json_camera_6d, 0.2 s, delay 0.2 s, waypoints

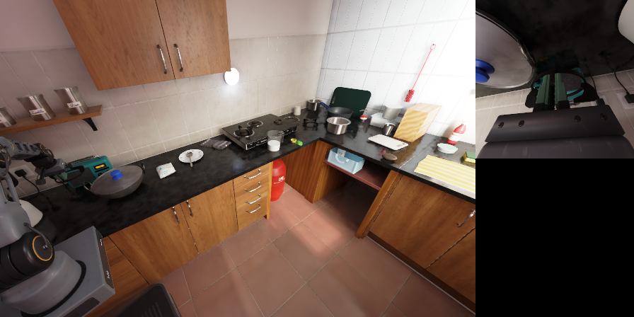R -940 97 900, -8 66 74, -88 30 -36, 6. Base. Camera 1583, -7 -83 -55
{"arm": {"position": [-0.940, 0.097, 0.900], "rotation": [0.463, 0.686, -0.561, -0.882, 0.298, -0.364], "gripper": 0.006}, "base": [0.000, 0.000, 0.000]}

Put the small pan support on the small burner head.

{"arm": {"position": [-0.888, 0.082, 0.878], "rotation": [0.289, 0.736, -0.613, -0.957, 0.203, -0.208], "gripper": 0.000}, "base": [0.000, 0.000, 0.000]}
